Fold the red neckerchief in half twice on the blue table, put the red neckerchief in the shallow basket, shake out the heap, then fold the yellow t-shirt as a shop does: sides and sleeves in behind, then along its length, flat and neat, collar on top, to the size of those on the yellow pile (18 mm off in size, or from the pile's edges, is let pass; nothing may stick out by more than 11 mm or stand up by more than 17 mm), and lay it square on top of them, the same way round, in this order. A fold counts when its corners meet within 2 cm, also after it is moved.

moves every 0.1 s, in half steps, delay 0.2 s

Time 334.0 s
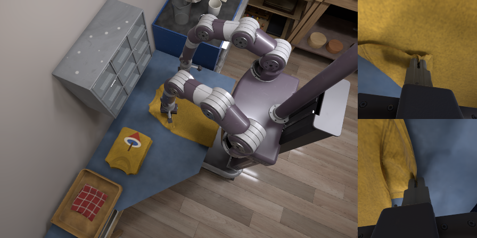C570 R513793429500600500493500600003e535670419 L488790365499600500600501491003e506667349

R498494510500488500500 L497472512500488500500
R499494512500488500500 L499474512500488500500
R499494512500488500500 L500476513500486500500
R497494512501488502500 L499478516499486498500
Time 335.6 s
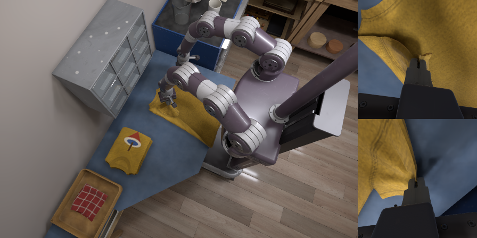C570 R509791439500600500461500592003e537671425 L486783383500600500594500533003e511666356

R496498506502492499500 L501510517500488500500
R496498506500492500500 L502514514500488500500
R496496506500492500500 L501516513500488500500
R498496505500494500500 L499518512501490502500
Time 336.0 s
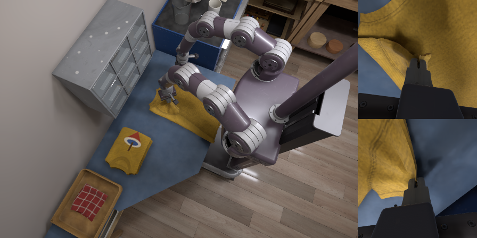C570 R508791441500600500456500590003e537672425 L486785386500600500591500541003e512670358

R498498505500496500500 L501520511501490502500
R497498504500496500500 L502520508502490499500
R499498503500496500500 L501516506502492499500
R498498501 L502512504
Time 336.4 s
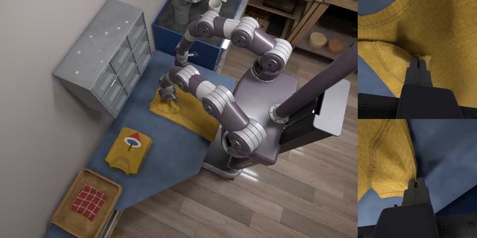C570 R507791442500600500452500588003e537673426 L486789389500600500587500548003e512676358

L503506501501498502500
hold
hold
hold
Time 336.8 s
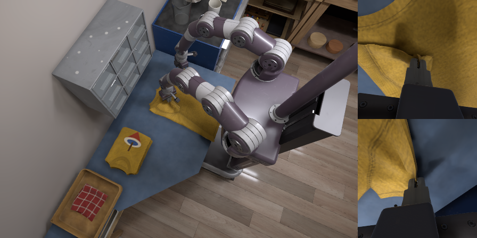C570 R507791443500600500451500587003e537673426 L486792390500600500586500551003e513678359

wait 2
R501496497 L499498498
hold
L501498497
hold
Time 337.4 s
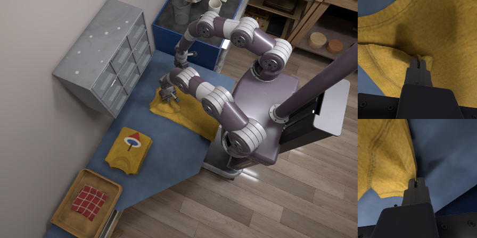C570 R507791443500600500451500587003e537673426 L486792390500600500586500551003e513678359

hold
L502504499500498500500
L502510499
L503514501500498500500
L505514502500498500500
L506510504
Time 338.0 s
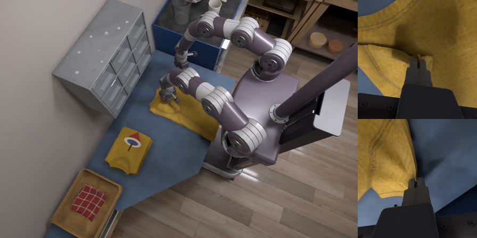C570 R507791443500600500451500587003e537673426 L486793390500600500585500552003e513681359

L506508504500498500510
L506504504500498500507
L509500505500500500512
L511498506
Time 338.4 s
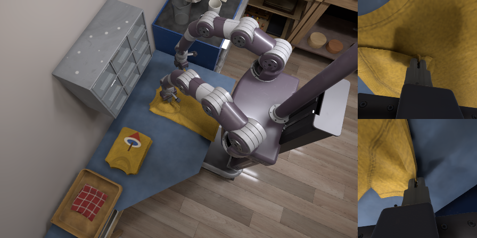C570 R507791443500600500451500587003e537673426 L487796392500600499585500553011e514683359

L513498505500500500520
L511498504
L507498501
hold
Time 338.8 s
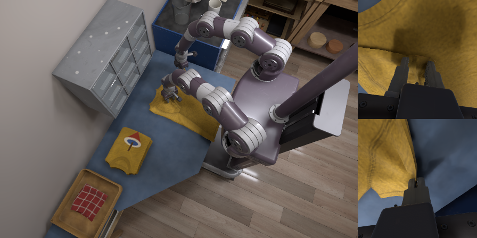C570 R507791443500600500451500587003e537673426 L489796393500600499585500553031e515683360

L504498498
L503488496
L503478496502500499503
L503466496502500499503
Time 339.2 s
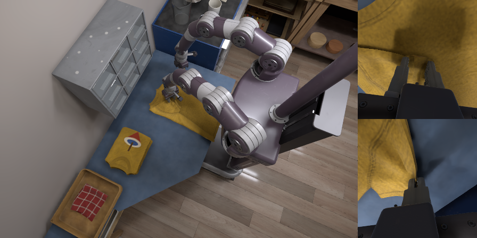C570 R507791443500600500451500587003e537673426 L490796394500600499585500553031e516682361

L502456495500500500500
L502454495
L505458491
L506464484500498500500
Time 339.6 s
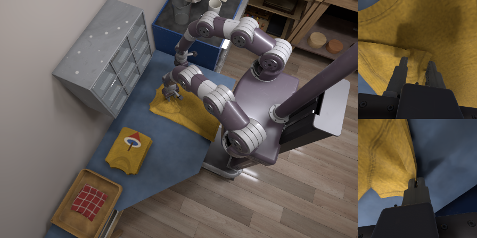C570 R507791443500600500451500587003e537673426 L490788393500600500585500553034e515673361

L503468474500496500504
L502472457500494500500
L503472441500492500500
L503472426499488498500
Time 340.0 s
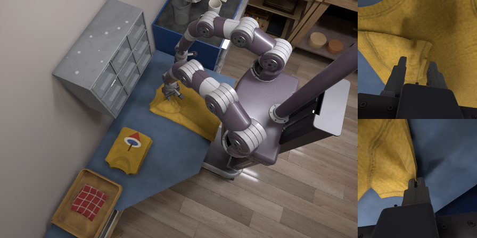C570 R507791443500600500451500587003e537673426 L491781389500600500584500555038e515664358

L503474417497486499503
L504476410498486501500
L503476403500484500500
L501478402500484500500
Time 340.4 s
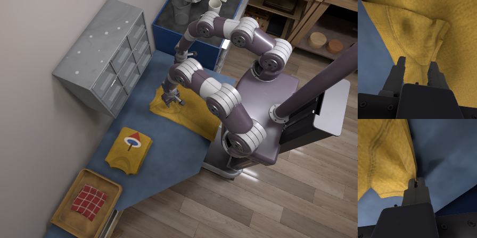C570 R507791443500600500451500587003e537673426 L491775373500600500579500562041e511653351

L501480404497484499503
L502484411497484499500
L501486418500486500500
L502490428500488500500
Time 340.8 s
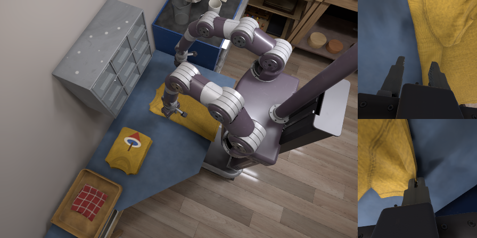C570 R507791443500600500451500587003e537673426 L491771352500600500570500571044e507646339

L502492444498490501500
L502496466
hold
hold
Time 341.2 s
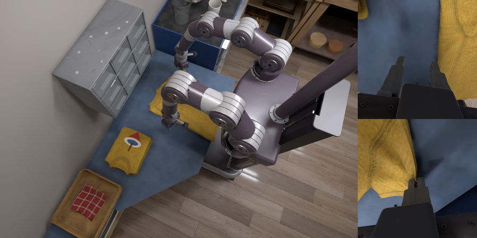C570 R507791443500600500451500587003e537673426 L491769338500600500564500577044e504643332

hold
hold
hold
R500488496500504500500
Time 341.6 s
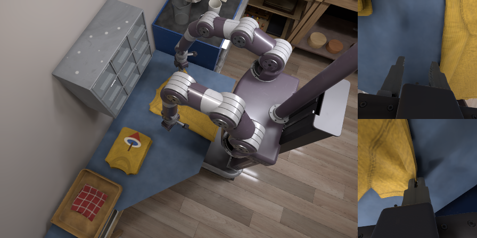C570 R507791443500600500451500587003e537673426 L491769338500600500564500577044e504644332

R499476494500508500500
R498468490500514500500
R494464487501518502500
R492462484500520500500
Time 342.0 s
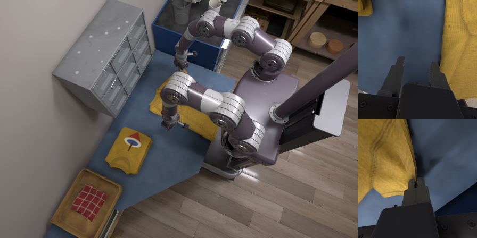C570 R506787442500600500456500590003e537669425 L491769338500600500564500577044e504644332

R492462479500522500500
R492464477500524500500
R492468477500524500500
R491470476500526500500
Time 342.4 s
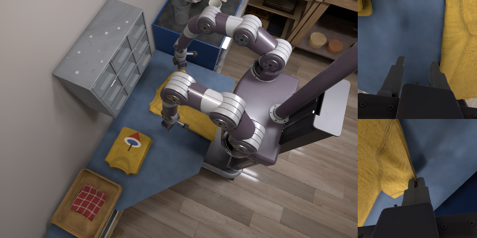C570 R505780438500600500469499595003e536661422 L491769338500600500564500577044e504644332

R489472472500528500500
R486472465499528498500
R482472462498530501500
R482476458498534501500
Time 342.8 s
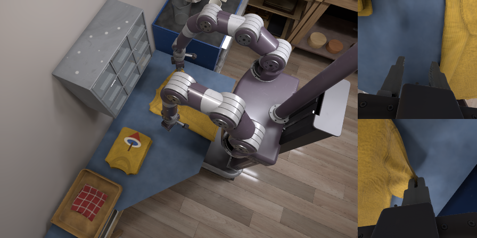C570 R502774433500600501489499599003e535656417 L491769338500600500564501577044e504644332

R481480456500534500500
R481484456500534500500
R480488457498534501500
R480494457498534501500
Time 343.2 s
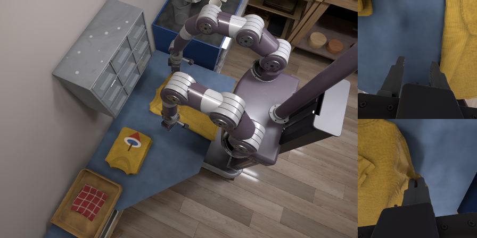C570 R497769422500600501517499598003e533653410 L491769338500600500564500577044e504644332

R482500458500534500500
R482502458500534500500
R482502458498536501500
R482504458498536501500
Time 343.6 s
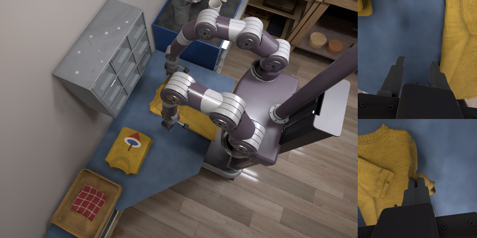C570 R493769414501600501539499592003e530653404 L491769338500600500564500577044e504644332

R480506458501534502500
R480506458501534502500
R483506459498534501500
R484510461498532501500
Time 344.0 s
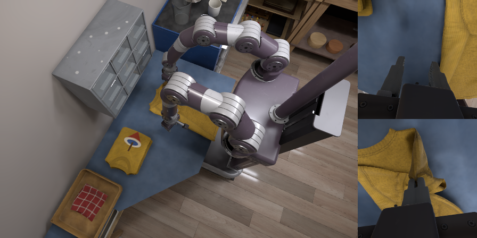C570 R489770405500600501562499578003e528656398 L491769338500600500564500577044e504644332

R482514462498530501500
R485520463500530500500
R485522463501530502500
R486524465499530503500
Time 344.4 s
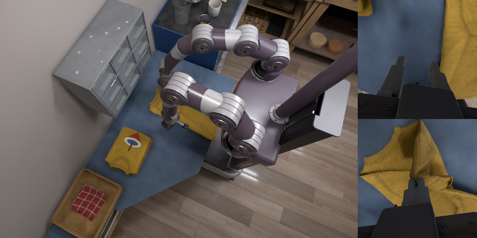C570 R485774395501600500581499559003e526661392 L491769338500600500564500577044e504644332

R486526467498530501500
R487528468500526500500
R487528473501524502500
R491528476499522503500
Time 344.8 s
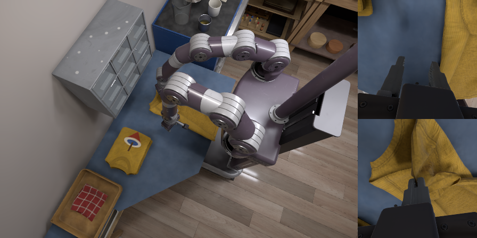C570 R482779389501600500591499542003e525669388 L491769338500600500564500577044e504644332

R492528479499522503500
R493528481498520501500
R494528483500518500500
R496524486501514502500
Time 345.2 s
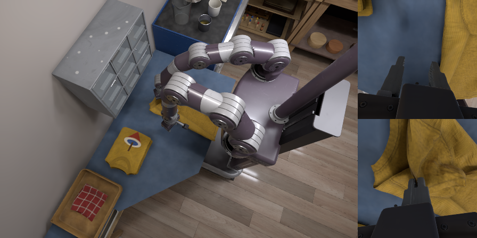C570 R479787383501600500597499524003e524677385 L491769338500600500564500577044e504644332

R498518490499510503500
R500510496498506501500
hold
hold
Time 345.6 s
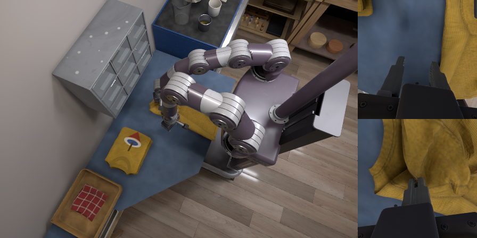C570 R478791381500600500599500516003e525682383 L491769338500600500564500577044e504644332

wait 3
R503498501
R504498503
hold
hold
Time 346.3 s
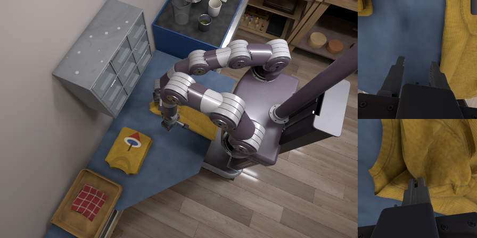C570 R478791381500600500599500516003e525682384 L491769338500600500564500577044e504644332

hold
R505490506500494500500
R509480515500488500500
R512472521500482500500
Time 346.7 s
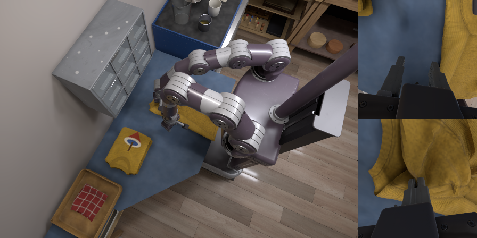C570 R478790382500600500598500517003e525681384 L491769338500600500564500577044e504644332

R514470524500480500500
R515470528502478499500
R516470530502474499500
R519470531500472500500
